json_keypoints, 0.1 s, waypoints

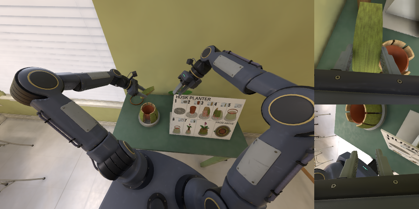R 456 63 319, -27 44 -86, 56 -65 -51, 32. L 481 285 207, 36 -61 -71, -88 -48 -4, 48. Base. Camera 42 28 736, 57 21 -80, 35 -94 0
{"right": {"points": [488.1, 9.3, 421.7, 441.3, 79.5, 332.4, 470.8, 45.6, 305.6]}, "left": {"points": [438.0, 357.8, 291.9, 451.5, 268.5, 205.9, 511.2, 301.0, 208.4]}, "base": [0.0, 0.0, 0.000]}

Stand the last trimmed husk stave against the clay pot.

{"right": {"points": [502.9, 34.7, 414.4, 454.6, 111.1, 331.3, 481.6, 77.9, 301.4]}, "left": {"points": [424.0, 364.2, 288.8, 444.2, 272.1, 209.1, 494.6, 301.1, 209.6]}, "base": [-0.1, 0.6, 0.000]}
